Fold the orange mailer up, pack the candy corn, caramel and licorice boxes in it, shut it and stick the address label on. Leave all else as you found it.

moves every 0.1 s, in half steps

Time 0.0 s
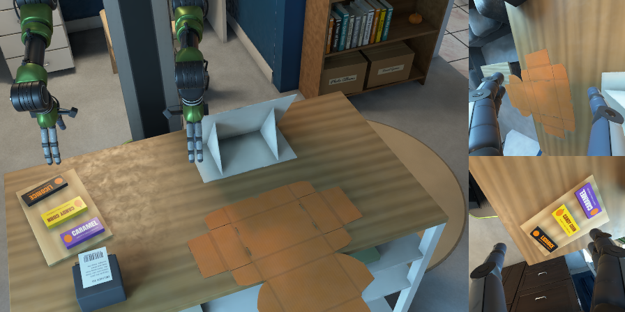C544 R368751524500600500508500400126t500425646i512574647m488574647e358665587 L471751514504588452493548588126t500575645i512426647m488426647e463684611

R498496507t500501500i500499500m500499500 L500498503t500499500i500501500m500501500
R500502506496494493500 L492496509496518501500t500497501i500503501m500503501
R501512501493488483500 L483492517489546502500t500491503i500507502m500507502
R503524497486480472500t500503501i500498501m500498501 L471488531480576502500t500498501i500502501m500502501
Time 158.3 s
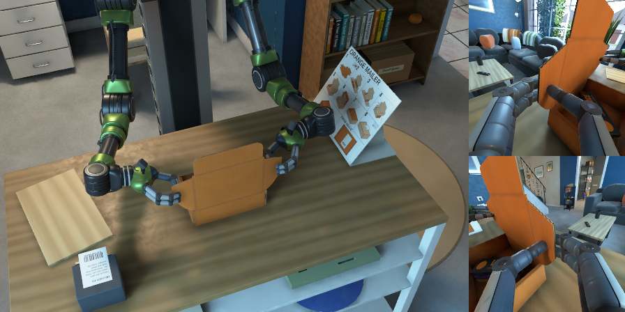C544 R457773492590516459459500409000t500492642i512509644m488510645e400767585 L529774518458516411409500542000t500508642i512491643m488490645e528774637

Rt500513494i500490496m500487495
Li500509497m500513495
hold
R499498508 L497500508
R497498521 L489500518
R499500533 L480500526t500487494i500510496
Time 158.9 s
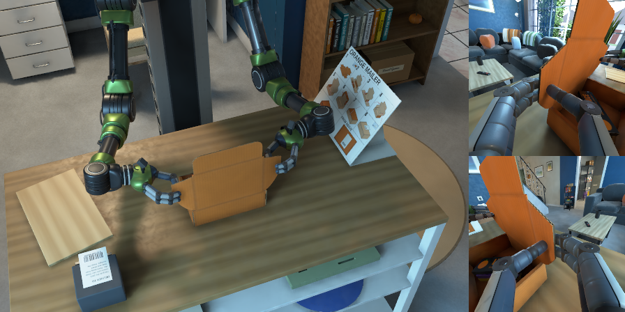C544 R457774493590516459459500409000t500493642i512508644m488510645e399768586 L528774520458516410409500542000t500507642i512492644m488490645e527774638

R502500538m500486494 L474500528
R509500540499508499500 L467500526500492500500m500515494
R516498539499520499500t500511495i500489495m500484493 L462500520500480500500
R524498540500534500500 L455500516500466500500
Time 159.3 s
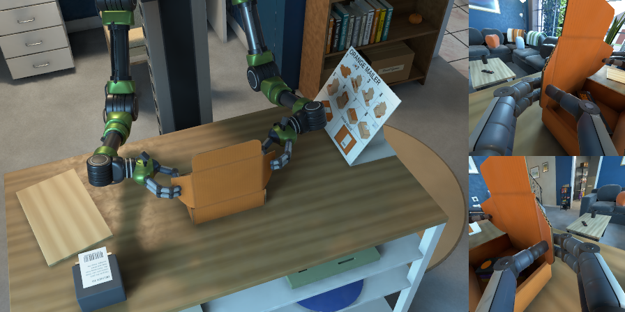C544 R457774499587516453452499412000t500495641i512509644m488509645e400774594 L524774524465516408407500536000t500505641i512491644m488490645e523778644

R532498539500544500500 L453500510500458500500t500490496i500511495
R533500535500548500500 L454500506500452500500
R535500528499550499500t500511495i500488495m500487495 L457502500499450501500
R533500522499546499500 L460502498499454501500t500488494m500511495
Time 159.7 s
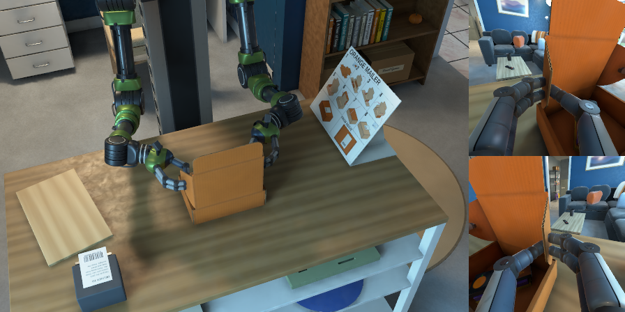C544 R462773504570516431430499429000t500493643i512509644m488508645e402783611 L517774524491516402400500509000t500507643i512491644m488492645e514784656

R532500518499540499500 L466502495499460501500
R522504518499528499500 L472504501499472501500
R510510523 L477512513
R498520531500506500500t500513493m500489495 L482520524500494500500
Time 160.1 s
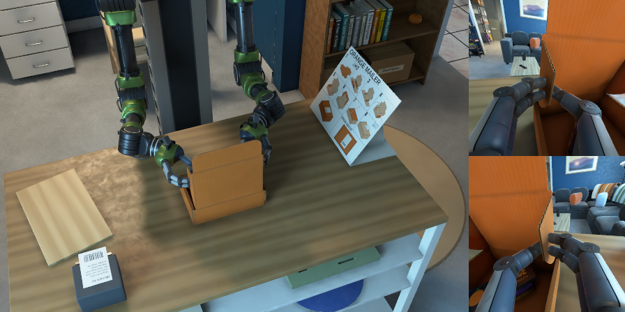C544 R464774507559515421420499440000t500492643i512508644m488508645e403786622 L514774525507516401400500493000t500507643i512491644m488492645e509787662

R494526535 L482528532
R494526529 L487526528
R497520518 L490520516
hold
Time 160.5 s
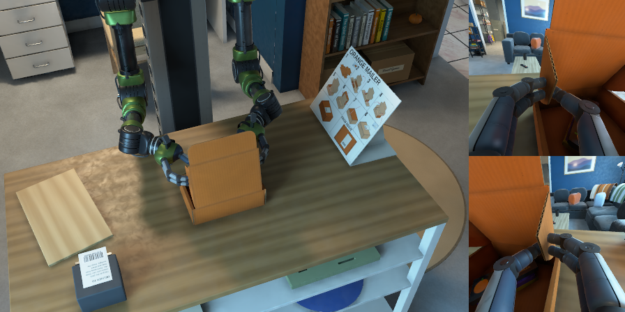C544 R462777511558515420419499441000t500492643i512508643m488508645e402787628 L512777529508515401400500492000t500507643i512492643m488492645e507788667

hold
Lt500486493i500510497
hold
R504508504t500517490i500487494m500486493 L496508501t500483490i500512496m500513494
R501516513t500521487i500484493m500483491 L492518512t500479487i500516494m500517492
R497526524t500522487i500483493 L490528522t500479486i500516493
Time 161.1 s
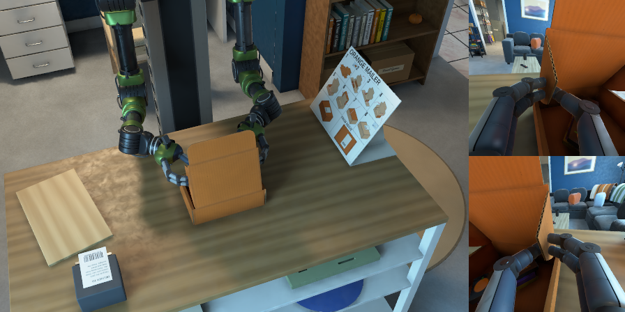C544 R462778511558515420419499441000t500493643i512508643m488508645e402787629 L512778530508515401400500492000t500507643i512492643m488492645e507788668

R494534527i500483493m500482491 L488534526m500518491
R496536525t500521487 L487536525
R497534521 L487534519
R499530517 L489532515
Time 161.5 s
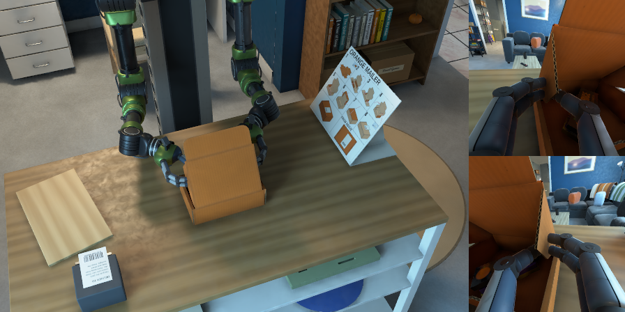C544 R461783515558515420419499441000t500493643i512508643m488508645e401788633 L511783533508515401400500492000t500507642i512492642m488492645e506788673

R501522513 L491522511
L493514507
hold
hold
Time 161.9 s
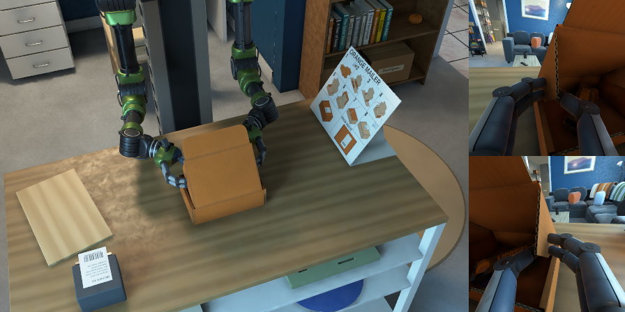C544 R460785516558515420419499441000t500493643i512508643m488508645e401788635 L511785534508515401400500492000t500507642i512492642m488492645e505789674

hold
Lt500489495i500508498m500510496
Lt500501500i500501500m500501500
Lt500501500i500499500m500499500
Lt500502499i500498500m500497499
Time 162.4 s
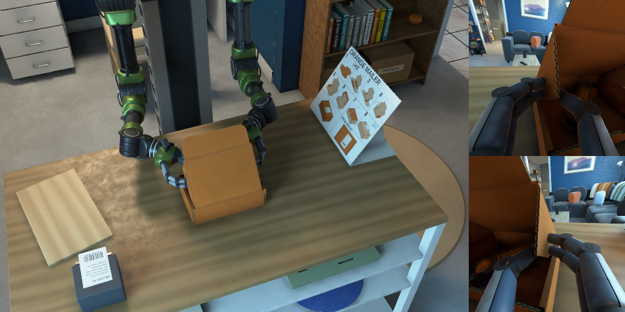C544 R460785516558515420419499441000t500493643i512508643m488508645e401788635 L510786534508515401400500492001t500509643i512490643m488490646e505789674

Lt500503499i500497500m500496499
Ri500484494m500481490 Lm500497500
hold
hold
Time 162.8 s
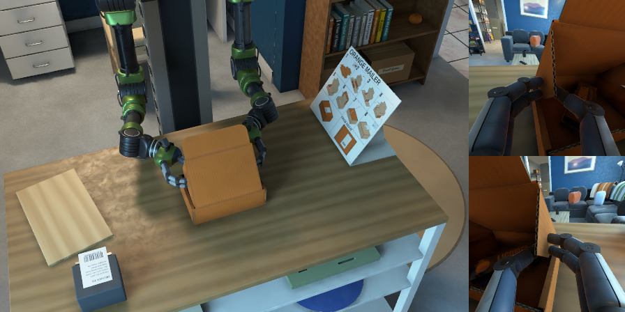C544 R460785516558515420419499441000t500493643i512508643m488508645e401788635 L510786535507516402400500493008t500512642i512487643m488486646e505789674

hold
hold
L496498520500508500500t500507502i500493502m500493501
L491500538500516500500t500509503i500489503m500490501
L488500556500526500500t500509502i500487502m500489500
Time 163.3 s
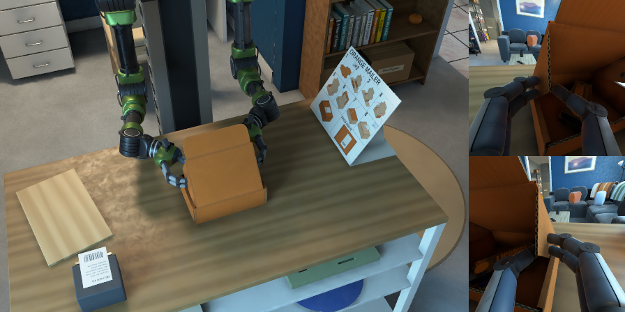C544 R461785516558515420419499441000t500493643i512507643m488508645e401788635 L509786538502516401400500498023t500519645i512479645m488479647e505789676

Ri500486494m500481489 L495498563500530500500t500507501i500490502m500493500
L523490568499530501500t500506501i500497501m500497500
L548482567496528496500i500502500m500500501
L547472544487528474500t500502500m500501500
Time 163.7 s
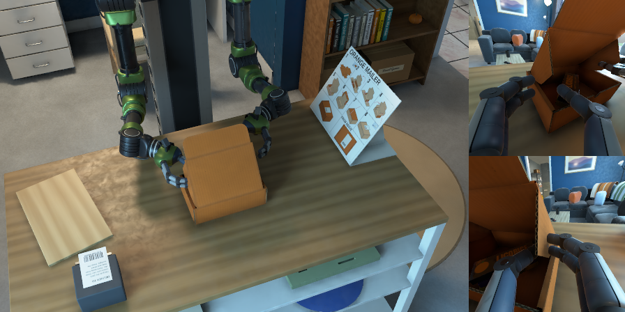C544 R461785516558515420419499441000t500493643i512507643m488508645e401788635 L512784549485515402401502515034t500525646i512474646m488475647e505789680

L530460516475530447500i500502500
L510450494464534423500
L504442483457538410500i500499500
Rt500522486i500487495 L501438480455542404500i500501500
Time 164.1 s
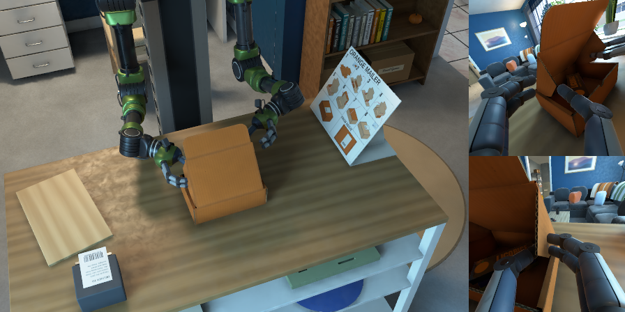C544 R461785516558515420419499441000t500493643i512507643m488508645e401788635 L514776548470505405417547529033t500525645i512475646m488475646e508788673

L501434480456546402500
L501430477461550401500
L500426476465552403500
L500430479473550412500t500496499i500502499m500503499
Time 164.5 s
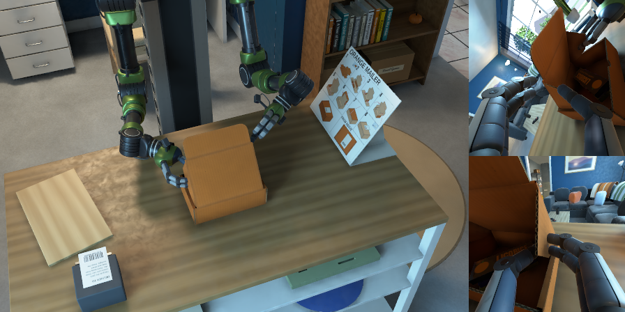C544 R461785516558515420419499441000t500493643i512507643m488508645e401788635 L514764544446508416466589530032t500525645i512476646m488476646e516785657

L500438482481544424500t500500501i500499500m500500501
L498458489488530450500t500497500i500502500m500502500
L499476496t500501500i500500501m500500501
L500492500t500501500
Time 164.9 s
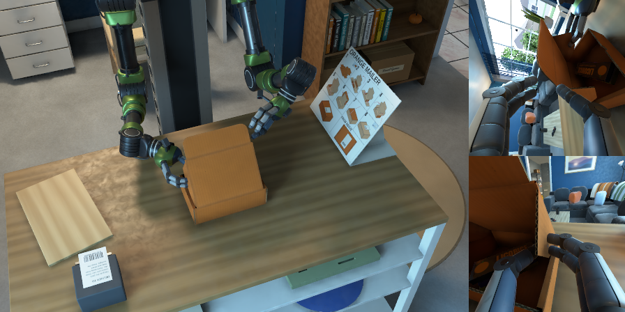C544 R461785516558515420419499441000t500493643i512507643m488508645e401788635 L514758543436518425497596526030t500524645i512477647m488477647e520780645

Lm500499500
hold
hold
L483500499497500497500t500499500m500501500
L468500497493502495500i500501500
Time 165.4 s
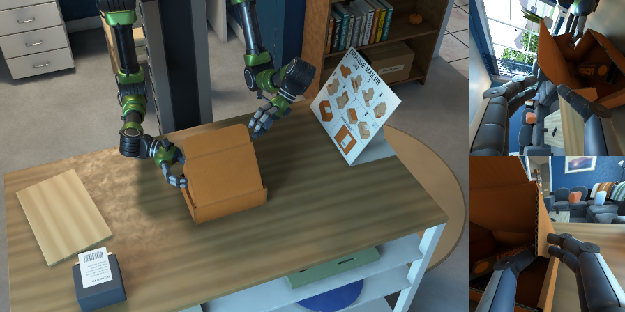C544 R461785516558515420419499441000t500493643i512507643m488508645e401788635 L512758542437519425498597525031t500524645i512476647m488476647e520779645

Ri500487496m500480489 L454500490489504494500t500496499i500504499m500504499
L454500487486506493500t500497500i500504500m500504500
L465500488475512487500t500494499i500505499m500505499
L479500494467518481500t500486495i500511497m500511497
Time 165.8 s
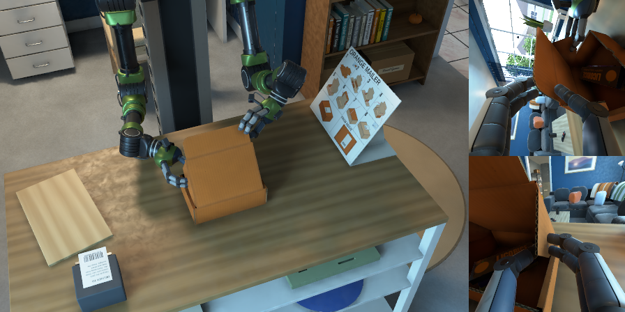C544 R461785516558515420419499441000t500493643i512507643m488508645e401788635 L505758540434515427505599515020t500519645i512481646m488481646e517780646

L490500501462522475500t500498500i500502500m500502500
L496502504462522472500t500495499i500505499m500504499
L497506505461522468500t500494498i500507498m500503499
L494510505460524464500t500493498
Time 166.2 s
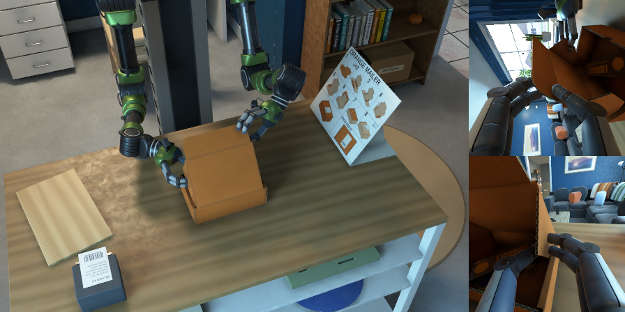C544 R461785516558515420419499441000t500493643i512508643m488508645e401788635 L505759541426511433521597492015t500516644i512482646m488487644e516781648

L493512507456526456500t500496499i500506498m500501500
L493514507453526453500t500498500i500505499
L493514507453526450500t500499500i500502500
L491516505456524448500t500503502i500502500m500495502
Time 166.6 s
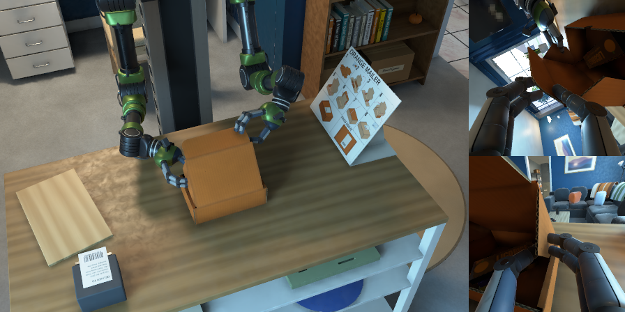C544 R461785516558515420419499441000t500493643i512508643m488508645e401788635 L504761542420515442542583464016t500517644i512480647m488487645e515783650

L491516502459522448500
L491518502461518449500m500498501
L493520501462514451500t500495498i500504499m500502499
L493520501465510454500t500491496i500506498m500505498
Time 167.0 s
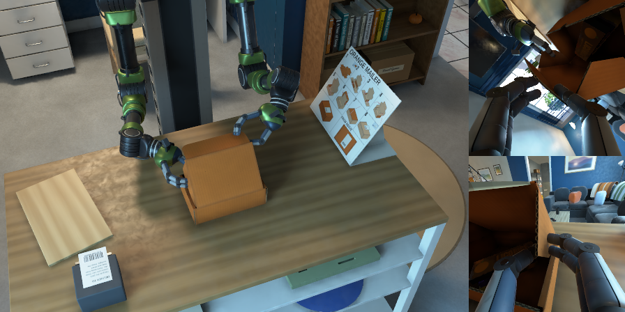C544 R461785516558515420419499441000t500493643i512507643m488508645e401788635 L503765543420526445558558443019t500519645i512480647m488485646e514784653

L496514501475506466500i500507498m500505499
Lt500492497i500507498m500504499
Ri500488496m500480488 L497502500t500491497i500508498m500503499
Lt500492497
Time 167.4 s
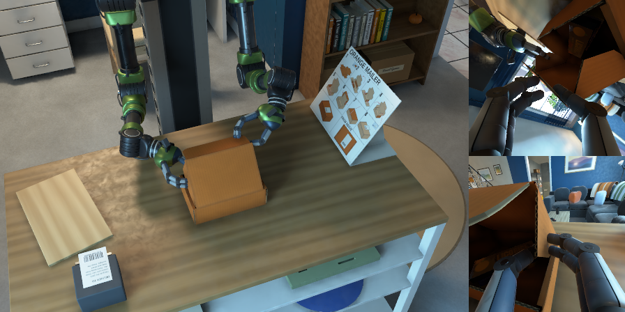C544 R461786516558515420419499441000t500493643i512507643m488508645e401788635 L503766542423530444563547438015t500518645i512480647m488490644e512785655

Li500507498m500501500
Lt500493497
L497496503505500509500t500497499i500503499
L497490503518496527500t500499500i500500501
L502484506532490549500t500501500i500498500m500498500
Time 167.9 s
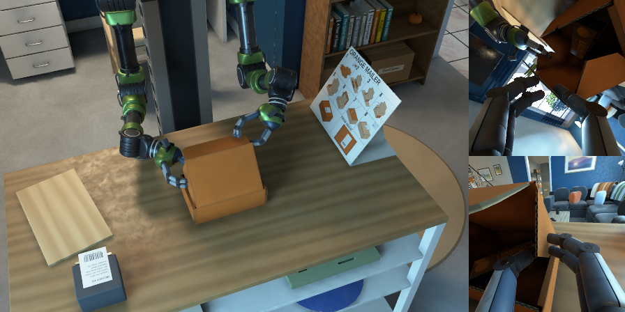C544 R461786516558515420419499441000t500493643i512507643m488508645e401788635 L503765543421527445560556442017t500519645i512480647m488490644e513784655

L511482506544484565500t500502500i500497500m500497500
L529482512548478567500t500500499i500499500m500498500
L551484519546476561500t500501500i500498500m500498500
L557484516535490530500t500504500i500496500m500492501
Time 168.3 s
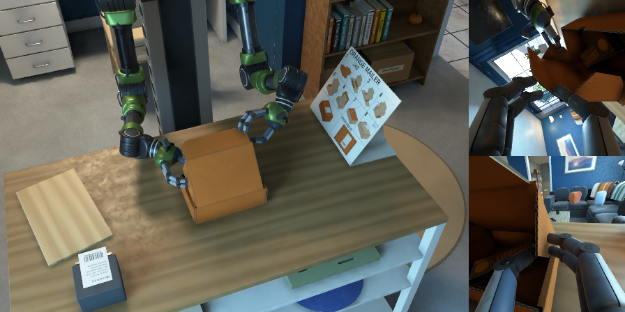C544 R461785516558515420419499441000t500493643i512507643m488508645e401788635 L508762544421513440538586468021t500520645i512477647m488487644e516783653

L542478503518514487500t500505501m500490502
L516470485505542448500t500506501i500496500m500489502
L495466473499560423500t500505500i500499500m500492501
Ri500489497 L474466464497570412500t500506500i500497500m500492500
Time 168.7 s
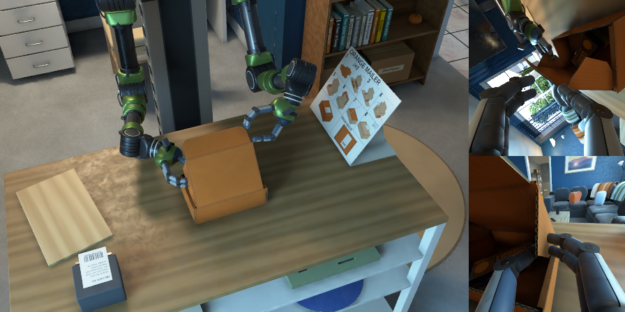C544 R461785516558515420419499441000t500493643i512507643m488508645e401788635 L511759542417538460553575460035t500527645i512473647m488475646e522777639

L457468461498576411500
L439472455500578412500t500505500i500495500m500494500
L418478450503580412500t500504500
L407484449504582414500t500505500i500495500m500494500
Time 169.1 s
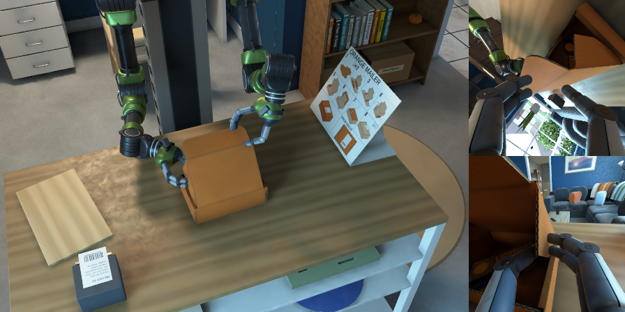C544 R461785516558515420419499441000t500493643i512508643m488508645e401788635 L501756535437577495560545433047t500533645i512468647m488469646e517762617

L401490451508582415500
L413494459509578420500t500507500i500493500m500492500
L438496472511570428500
L464498486508554445500
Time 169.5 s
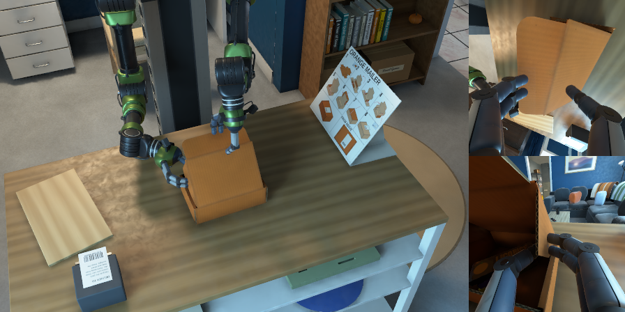C544 R461785516558515420419499441000t500493643i512507643m488508645e401788635 L489755529480596520540527412060t500540645i512462647m488462646e499747605

L486498496505532469500
hold
hold
L501500501
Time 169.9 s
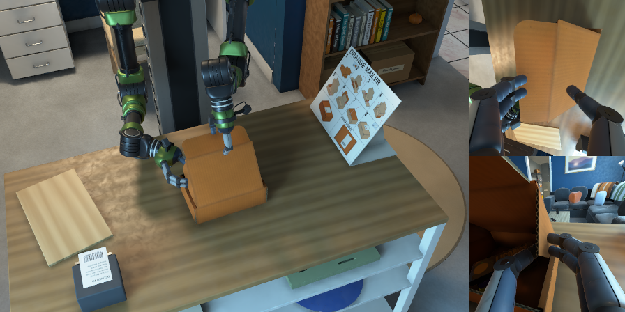C544 R461785516558515420419499441000t500493643i512507643m488508645e401788635 L488755529491597523534524409062t500540645i512461647m488461646e495745603

hold
L500502503t500503500i500496500m500497500
L501518504500498500500
L502534506500496500500t500502500i500498500m500498500
L501544510
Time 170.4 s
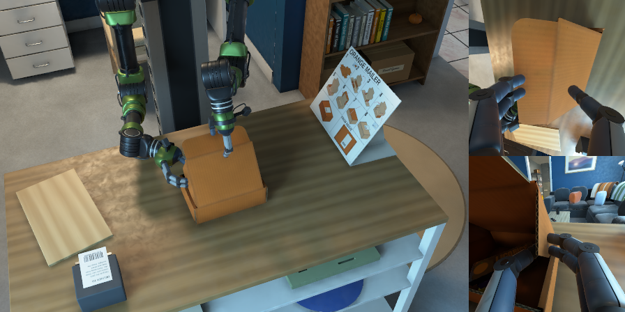C544 R461785516558515420419499441000t500493643i512507643m488508645e401788635 L488758529491597523535525410067t500543645i512458647m488458646e495746604

L498544513499498499500t500499500m500501500
L496540514496498498500t500495500i500504500m500504500
L496536511490500495500t500489499i500508499m500508500
L498532510476500491500t500480496i500516498m500516498
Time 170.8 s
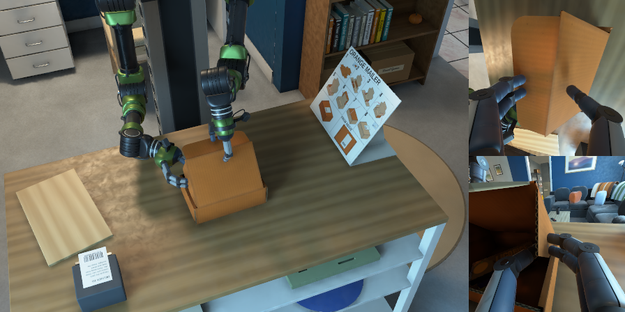C544 R461786516558515420419499441000t500493643i512507643m488508645e401788635 L487764530492597521536523410060t500538645i512460647m488461646e494751608

L498528507463500485500t500478495i500519497m500519497
L500524506452500481500t500485496i500517497
L501522504446500478500t500504502i500499501m500498501
L500522503446500478500t500503502i500497501m500497501
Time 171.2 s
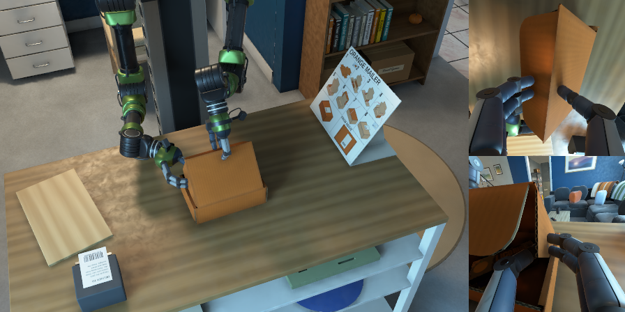C544 R461786516558515420419499441000t500493643i512507643m488508645e401788635 L487768530501600497537497407035t500525643i512472645m488472645e492763618

L503522500446500478500t500501502i500499501m500499501
L503520497446500478500t500497500
L504518496446500478500
L506516495446500478500
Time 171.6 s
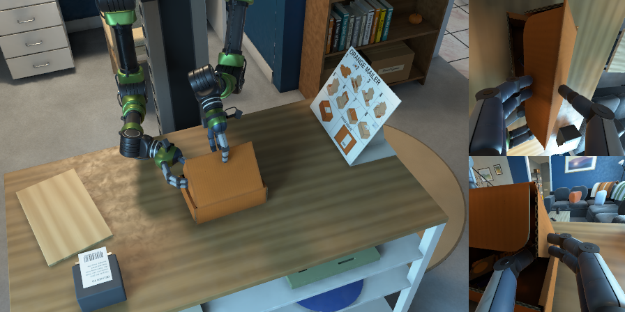C544 R461786516558515420419499441000t500493643i512507643m488508645e401788635 L488771529513593467535464413039t500526644i512470646m488470646e491773632

L506514495446500478500
L505512493447500480500
L503508495456500483500
L501502499493500498500t500497500i500503500m500503500
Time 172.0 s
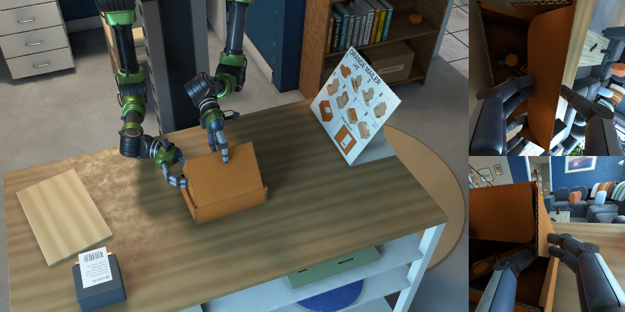C544 R461786516558515420419499441000t500493643i512508644m488508645e401788635 L489773527523578442529438428037t500525644i512471646m488471646e492781645

L501494504533500513500
L498488507562500525500t500500501i500501500m500501500
L495484510571502528500t500505501i500498501m500498501
L496482511565502525500t500510501i500495501m500495501
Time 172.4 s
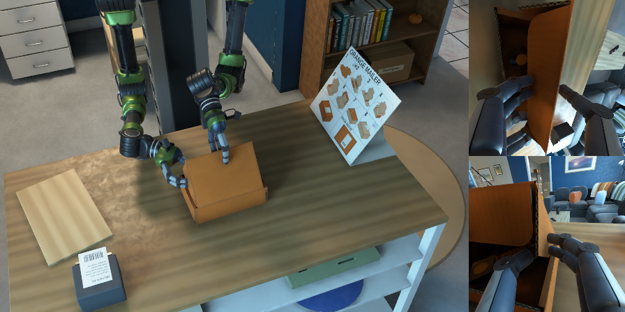C544 R461786516558515420419499441000t500493643i512507644m488508645e401788635 L488772529515592464535461415040t500528645i512470646m488470646e491775634

L498482510554502522500t500509500i500495500m500495500
L498486507533502513500t500507500
L500492506517500507500i500498500m500498500
L500496503t500501500
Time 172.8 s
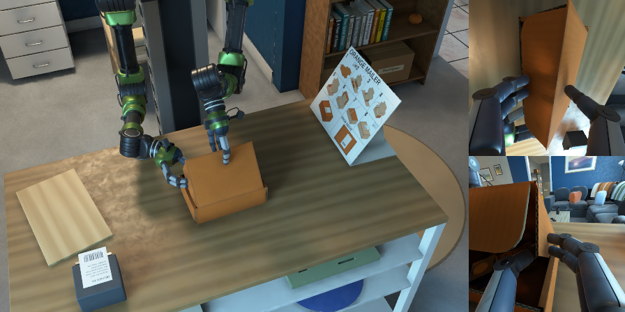C544 R461785516558515420419499441000t500493643i512507644m488508645e401788635 L487770530505599486537485408055t500537646i512464647m488464647e492767623

Lt500499500
Li500501500m500501500
hold
Rt500512494i500495499m500489495 Lt500499500
Rt500501500i500499500m500499500 Li500502500m500502500
Rt500499500i500501500m500501500
Rt500498500i500503500m500503500 Li500503500
Rt500497499i500504500m500503499 Lm500502500
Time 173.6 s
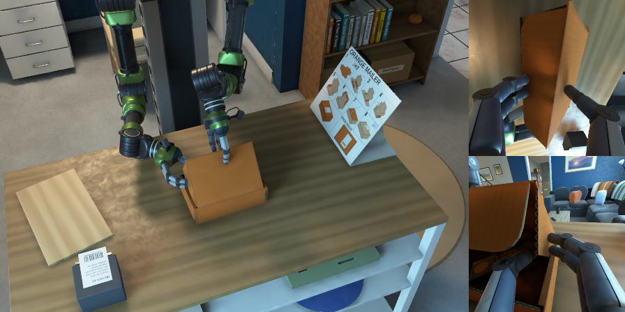C544 R461786516558516420419499441002t500490644i512509644m488510645e401788635 L487770530505599487537486408054t500536646i512464647m488464647e492767623

Rt500497499m500504499 Li500503499
Rt500496500i500503500m500504500 Lm500502499
Rt500495501i500503501m500504501 Lm500502499
Rt500495502i500504502m500504502
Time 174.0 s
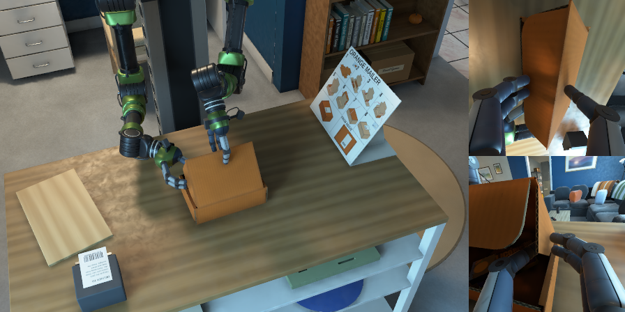C544 R461786516559516421420499441010t500486643i512513644m488514645e401788635 L487770530505599487537486408053t500536646i512466646m488466646e492767623

Rt500496502i500504502 Li500502500m500502500
Rm500502501 Lt500499500
Rt500498501i500502501
Rm500501500
hold
R500500506500498500500t500496500i500504500m500504500 Lt500498500
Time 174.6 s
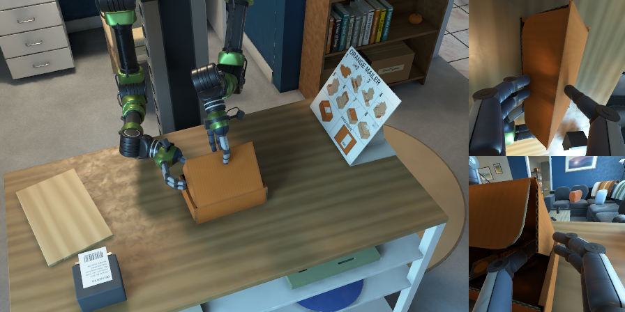C544 R461786516559516421420499441019t500481646i512518647m488517647e401788635 L487770530505599487537486408053t500536646i512466646m488466646e492767623

R493498519500492500500
R484498536500484500500m500504500 Li500501501m500501501
R473498548500476500500t500498500i500503500m500503500 L500502503496500498500
R462496550500470500500t500496500i500504500m500504500 L498506507492500497500i500502500m500502500
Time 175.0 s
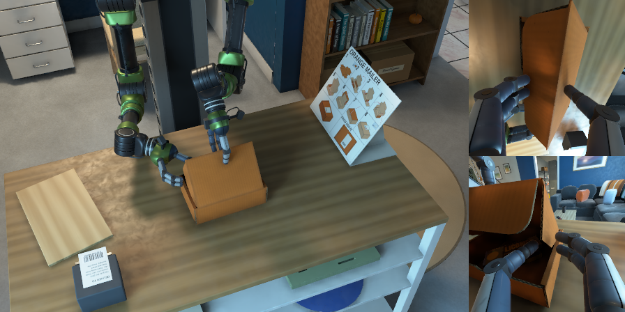C544 R458786522566516427426499433028t500477646i512522646m488522647e401788636 L487770530506599486537485408053t500536646i512466647m488466647e492767623

R438490536500470500500 L495516512481500493500t500495499i500504499m500504499
R421484519500474500500 L493526519471500488500t500494499i500504499m500504499
R433486506500482500500 L491536524460500485500t500493499i500504499m500504499
L491542526454500482500
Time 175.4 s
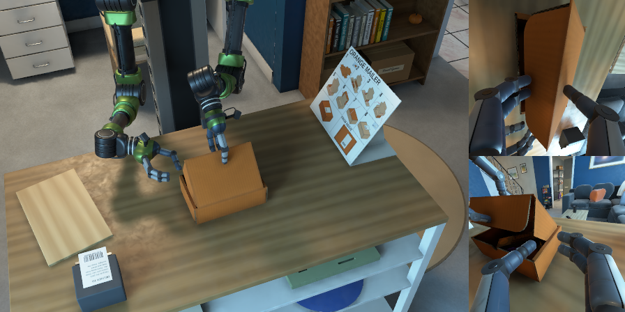C544 R447784525576516436436500423033t500474646i512525646m488524647e399788633 L486774532512594469536467413049t500534645i512468646m488468646e491773632

R487496501 L491544526450500480500
L493544522450500480500
L495532515463500485500i500503500m500503500
hold
